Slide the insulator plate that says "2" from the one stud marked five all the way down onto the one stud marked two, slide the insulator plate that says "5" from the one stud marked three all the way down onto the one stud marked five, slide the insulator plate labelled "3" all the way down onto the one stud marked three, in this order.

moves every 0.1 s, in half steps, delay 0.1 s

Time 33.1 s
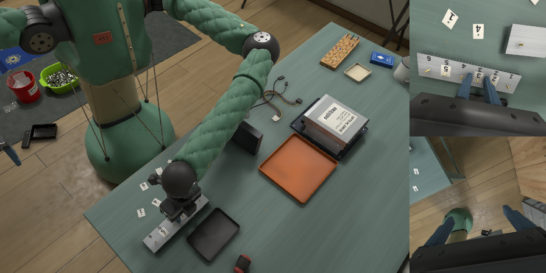C554 R381675346500600500418500443110e272613411 L492730345500600500569500572025e550666458

L499436502e487472493
L499416504e486464492
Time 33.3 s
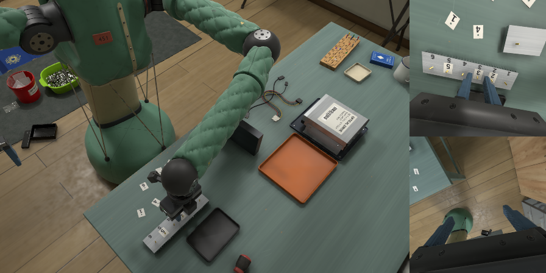C554 R381675346500600500418500443110e272613411 L492724345500600500569500573025e550662459

L499400504e484460492
L501402504e482460491
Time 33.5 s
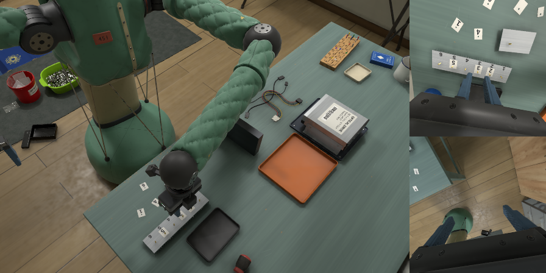C554 R381675346500600500418500443110e272613411 L492714345500600500569500573025e549657459

L501418502
L501446502
